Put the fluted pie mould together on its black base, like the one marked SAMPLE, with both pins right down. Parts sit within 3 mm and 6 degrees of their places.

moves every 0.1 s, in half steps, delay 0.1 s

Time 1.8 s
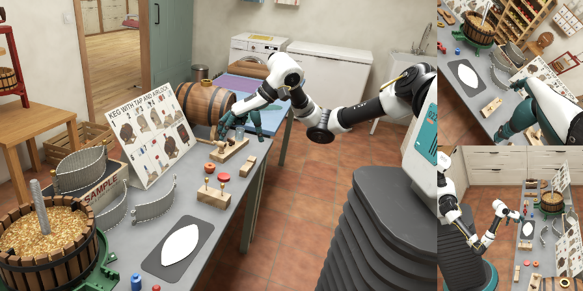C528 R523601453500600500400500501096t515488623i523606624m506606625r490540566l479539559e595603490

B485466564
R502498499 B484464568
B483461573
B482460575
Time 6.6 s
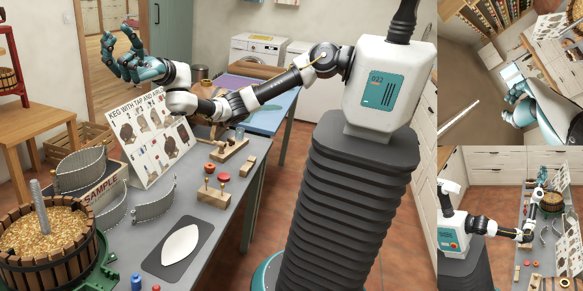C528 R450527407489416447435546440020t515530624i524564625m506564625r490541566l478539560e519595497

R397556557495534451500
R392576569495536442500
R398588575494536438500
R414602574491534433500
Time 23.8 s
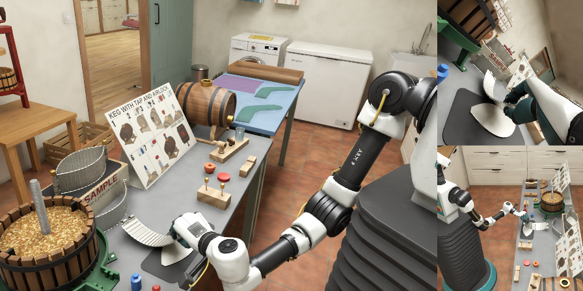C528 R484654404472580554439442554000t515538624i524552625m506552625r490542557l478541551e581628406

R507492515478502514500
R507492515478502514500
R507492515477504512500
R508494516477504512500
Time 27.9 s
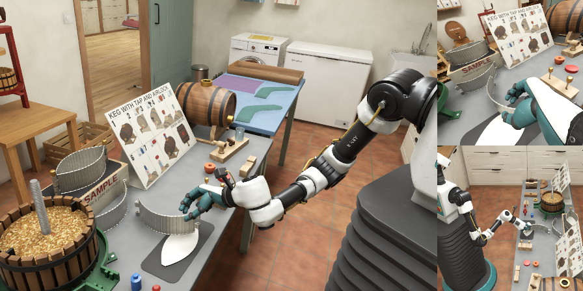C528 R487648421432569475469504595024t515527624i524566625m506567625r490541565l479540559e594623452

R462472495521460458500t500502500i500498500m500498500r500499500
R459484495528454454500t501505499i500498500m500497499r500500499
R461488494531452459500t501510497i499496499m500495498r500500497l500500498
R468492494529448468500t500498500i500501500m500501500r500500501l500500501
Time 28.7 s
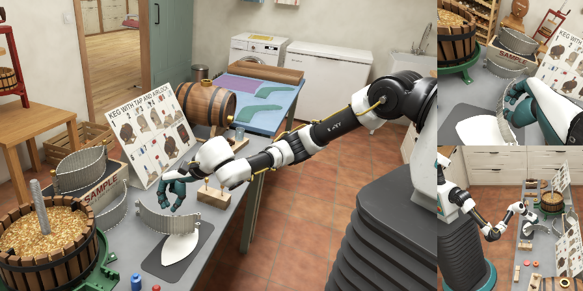C528 R475642420490598481414501552011t516536623i523561625m506561624r490541564l479540558e569609461

R486494497515434498500t499492502i501504501r500500502
R486496497512434500500i501505501r500500502l500500502
R488496496510432501500r500500501
R488494496510430501500
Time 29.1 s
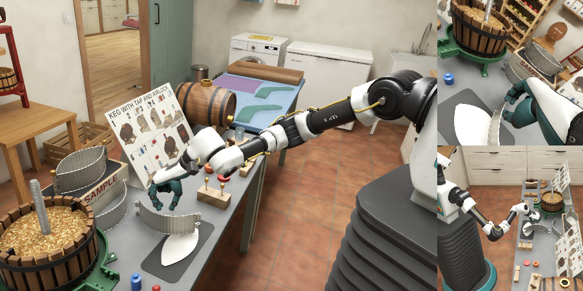C528 R472642420500599489400501506019t515530624i524564625m506564625r490540565l479539559e565600469

R491496496508432502500
R491496496507432503500
R492496498505432504500
R492494498505432504500
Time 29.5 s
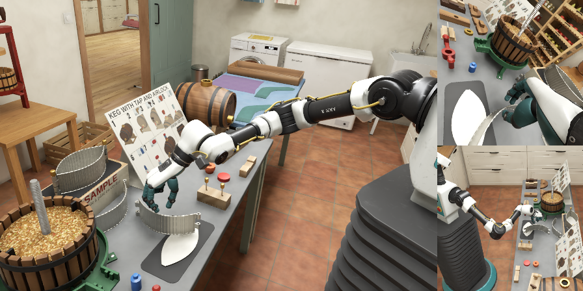C528 R470642419503600495409500458020t515530624i524564625m506564625r490540566l479539559e561590474

R493496497505432504500
R493496497502432503500
R495496496502434503500
R498496497502442503500
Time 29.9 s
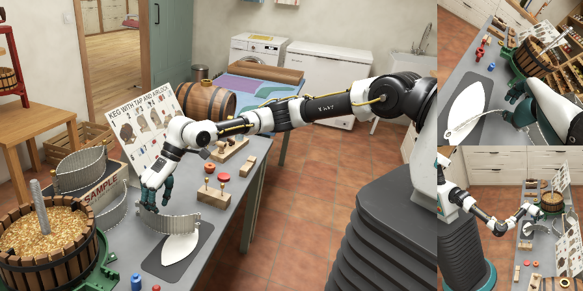C528 R468641420501600499439500421020t515530624i524564625m506564625r490540566l479539559e555588471

R498496497501452502500
R499496498500466500500
R502496499500480500500
hold
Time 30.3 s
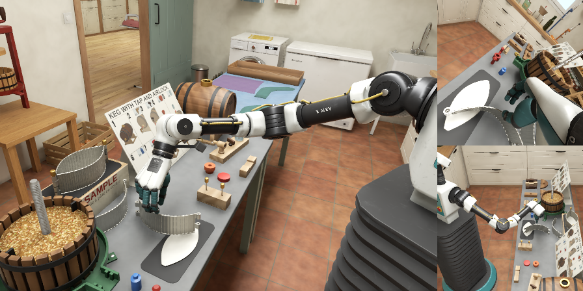C528 R467641419500600500466500406020t515530624i524565625m506564625r490540566l479539559e550591463

R503496501501498502500
hold
hold
R502496499
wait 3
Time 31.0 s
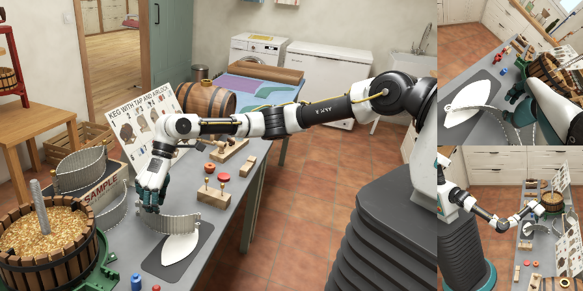C528 R467641419500600500468500405020t515530624i524565625m506564625r490540566l479539559e550591462

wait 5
R504510500498500497500
R506524501499500494500
R505538504499500494500
R504544502498500497500
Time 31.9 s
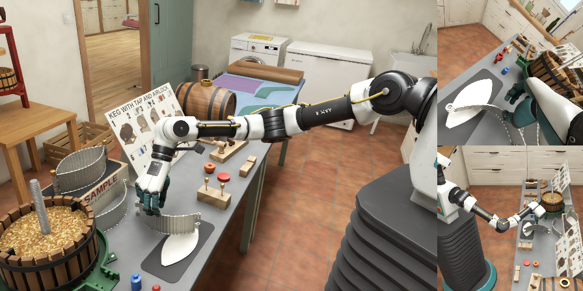C528 R467645419503600499468500405020t515530624i524565625m506564625r490540566l479539559e549592461

R503542501499500498500
R503536498t500505500i500496500m500496500
R504524500
R503512501t500505500i500495500m500495500
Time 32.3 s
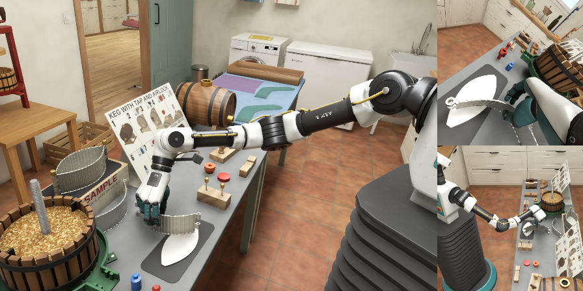C528 R467653420504600498468500405018t515530624i524564625m506563625r490540566l479539559e549596456

R503502501t500504500i500495500m500495500
Rt500504500i500495500m500495500
Rt500504500i500495500m500495500
Rt500504500i500495500m500495500
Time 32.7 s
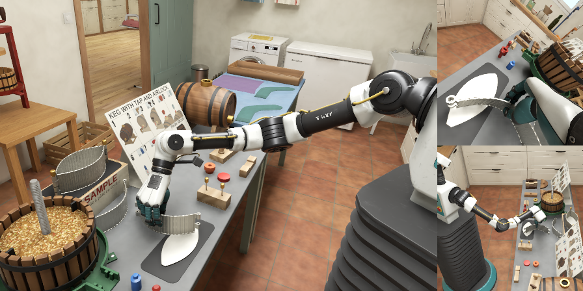C528 R467655420504600498468500405004t515537624i524557625m506556625r490540566l479539559e549597455

Rt500504500i500495500m500495500
Rt500502499i499499499m500499499
Rt501509496i498497498m499497497r500500499l500500499
Rt502516494i498494497m499494496r500500497l501500497
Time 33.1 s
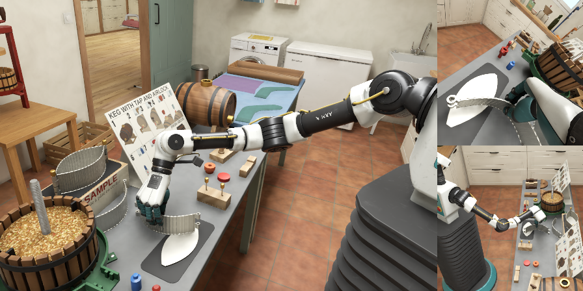C528 R468655420504600498468500405000t515538625i524553625m507554625r490540566l479539559e549597455

Rt502517493i499493497m499493496
Rt502515494i499493497r500500497l501501497
Rr500500497l501500498
Rl500500498
Rm500493497r500500497l500500498
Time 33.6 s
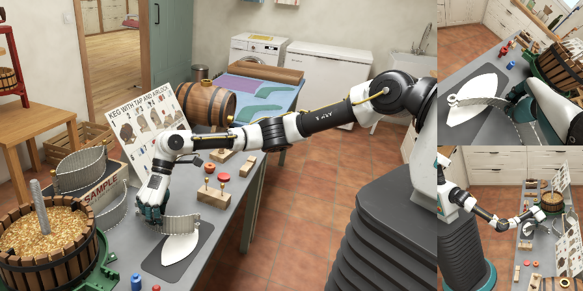C528 R467656420504600498468500405000t515540624i524553625m506553624r490540562l479540555e549597455

R502486499500502500500
R502470499r500501497l500501498
R504464500500514500500
R506470499501532502500
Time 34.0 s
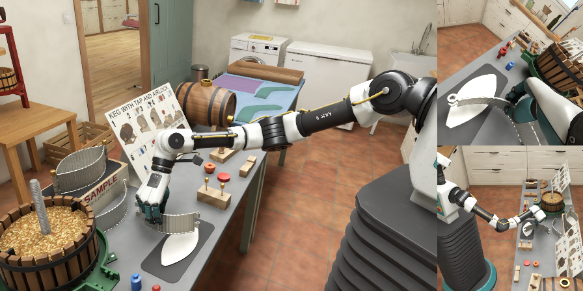C528 R467653420504600498467500406000t515540624i524553625m506553625r490540559l479540553e549596456

R508480495501546502500r500501499l500501499
R508486495501552502500
R508490495501552502500
R507494493501552502500r499501499l500501499
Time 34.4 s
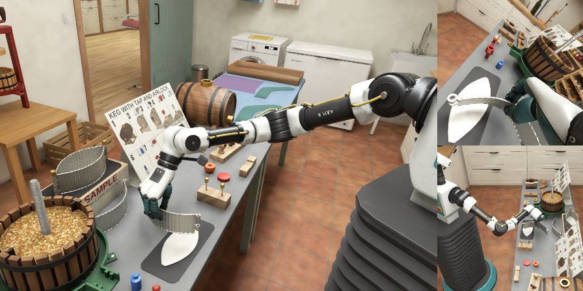C528 R468649419503600498442500419000t515540624i524553625m506553625r490541557l478541552e555594466

R507494493501550502500
R507496493500550500500
R507496493500550500500
R507498493501552502500
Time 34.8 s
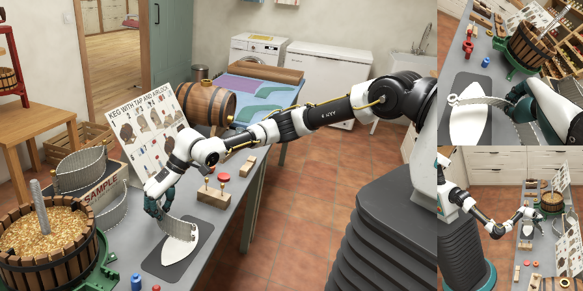C528 R469649418501600498417500445000t515540624i524553625m506553625r490542556l478542551e561596469

R507498493501552502500
R507498493503552501500
R507498493503552501500
R507498493503550501500
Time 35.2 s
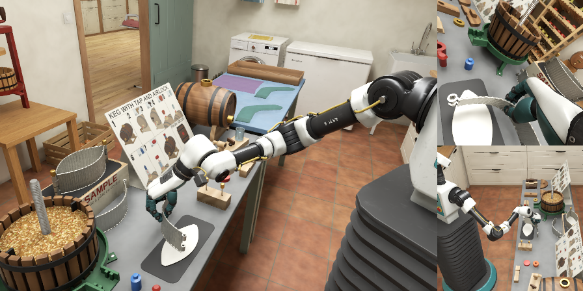C528 R470649417500600498402500479000t515540624i524553625m506553625r490542556l478542551e565605463

R506498494502550499500
R506498494502550499500
R506498494502546499500
R506498494503538501500
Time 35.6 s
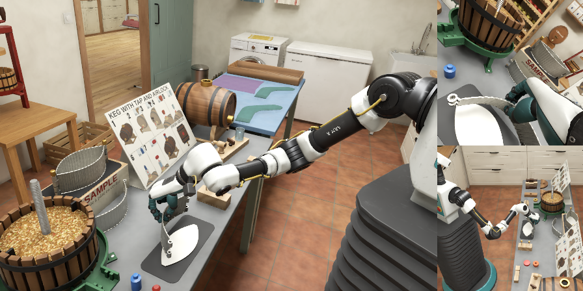C528 R471649416500600499401500515000t515540624i524553625m506553625r490542556l478542551e567614452

R504496495503528501500
R503498498502518499500
R502496499
hold
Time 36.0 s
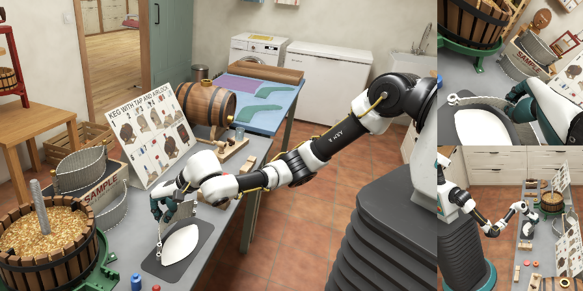C528 R472650416500600500407500536000t515540624i524553625m506553625r490542556l478542551e566618443

R502496499500500500500t501514495r500501499
hold
hold
hold
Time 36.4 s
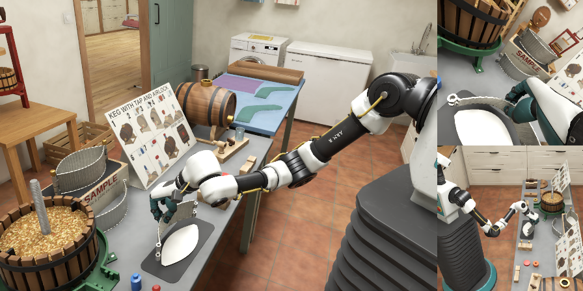C528 R472650416500600500407500537000t515540624i524553625m506553625r490542556l478542551e566618442

R503508501500502500500
R504520500500504500500
R506526501500506500500
R506524499
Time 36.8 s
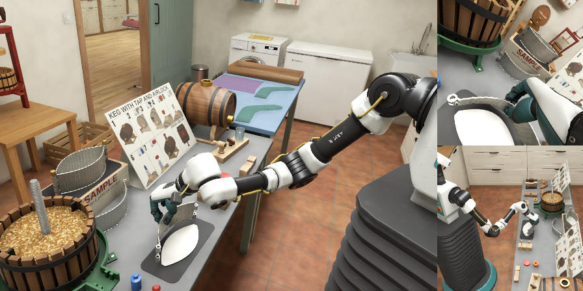C528 R472652416500600500408500538000t515540624i524553625m506553625r490543556l478542551e567618441

R508514497
R511504495
R511498495500502500500
R510498496
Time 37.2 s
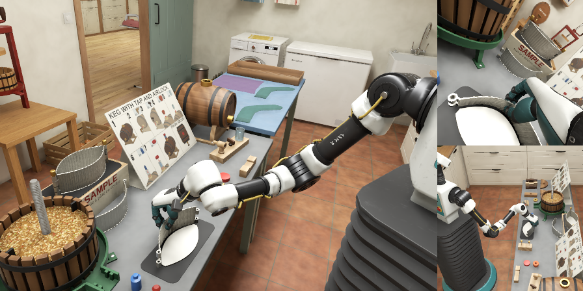C528 R473656415500600500408500540000t515540624i524553625m506553625r490543556l478542551e569620440

hold
R503498498t500511496i499495498m499494497
R503502498t500504499i500498500m500498499
R503506498t500499500i500501500m500501500
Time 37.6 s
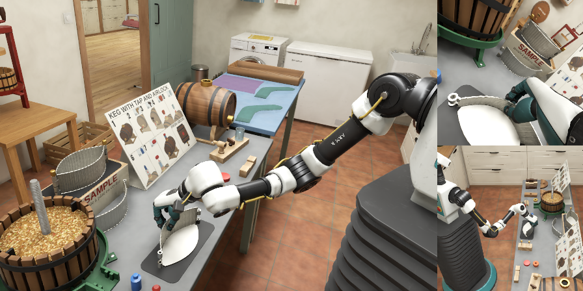C528 R474656415500600500409500541000t515540624i524553625m506553625r490543556l478542551e569620440

R503506498t500496500i500503500m500503500
Rt500494500i500505500m500505500
Rt500491501i500509500m500510500r500498504l500498503
Rr500499503l501497505
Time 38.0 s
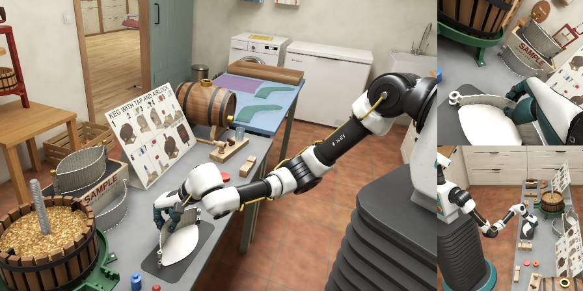C528 R474658415500600500409500541005t515537624i524557625m506557625r490543556l478542551e570620439

Ri499505500m500505500r500498507l500499503
Rr500499504l501499505
R502486499m500499500
R502470499r500500502l501499504
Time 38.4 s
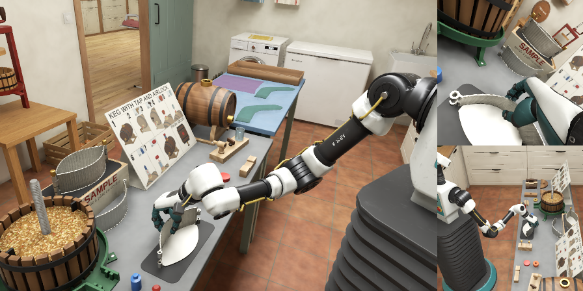C528 R474658415500600500409500541019t515530625i524564625m506565625r490540562l478540555e570620439

R498446501500498500500r500500502
R493424504r500500502
R473426514498496501500r500500502
R441452530497492502500
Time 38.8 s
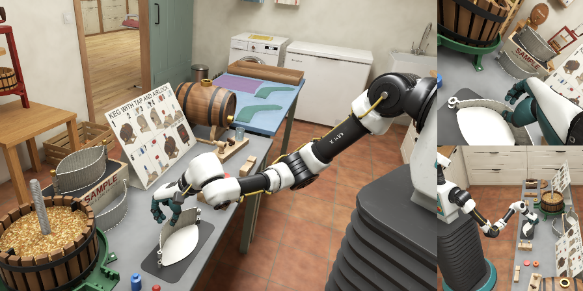C528 R474648415500600500408500540019t515530625i523564625m506564625r490540564l479539559e567618442

R414478544494488501500
R403490549492486503500
R403496549492488505500
R406496546493488504500
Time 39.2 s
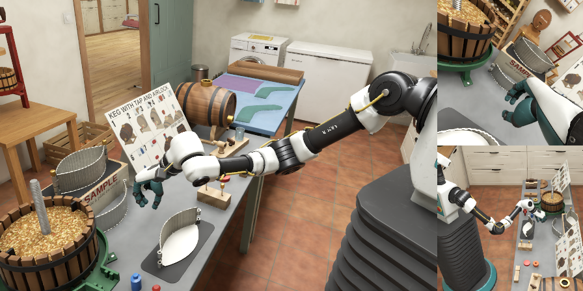C528 R458642423499600496406501533019t515530625i523564625m506564625r490540566l479539559e556609446

R419496541493490504500
R436494533495492503500
R458498524498494504500
R475496513
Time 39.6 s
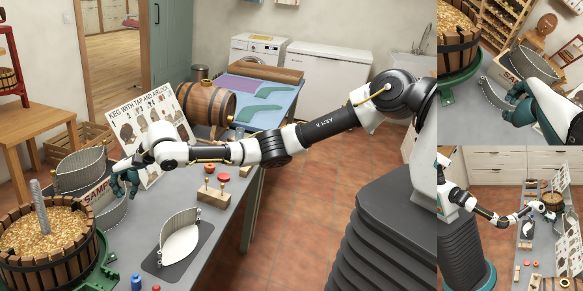C528 R440642431499600491403501526019t515530625i523564625m506564625r490540566l479539559e545601441

R490498506499498503500
hold
hold
hold
